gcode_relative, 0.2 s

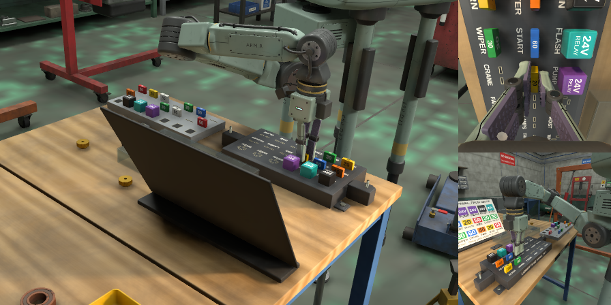R 397 316 920, 0 1 -100, 93 37 0, 9. Base. Camera 1104 1175 1487, -45 -76 -47, -87 49 5

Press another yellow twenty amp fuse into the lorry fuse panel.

G91 G1 X0.0 Y0.0 Z0.0 A0.0 B0.0 C0.0 S21.0
